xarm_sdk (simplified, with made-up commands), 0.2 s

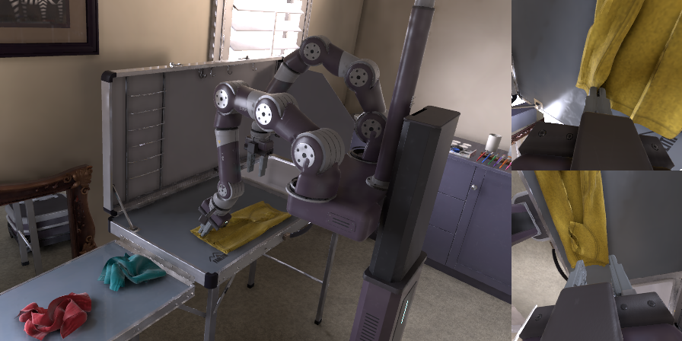R 431 -115 968, 0 0 -100, 100 -4 0, 41. L 445 136 815, 46 -6 -89, -89 1 -46, 3. Base. Camera -388 1158 1580, 50 -78 -37, -81 -58 11
right.set_servo_cartesian([431.2, -114.8, 968.1, -179.9, 0.2, 87.6])
right.set_gripper_position(374)
left.set_servo_cartesian([445.0, 136.5, 814.6, -152.6, -2.8, -92.4])
left.set_gripper_position(24)
base.move(0.0, 0.0, 0.0)

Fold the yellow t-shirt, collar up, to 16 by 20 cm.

right.set_servo_cartesian([430.8, -114.8, 968.3, -179.9, 0.2, 87.6])
left.set_servo_cartesian([435.0, 136.4, 818.6, -152.6, -2.8, -92.4])
left.set_gripper_position(50)
base.move(0.0, 0.2, 0.0)
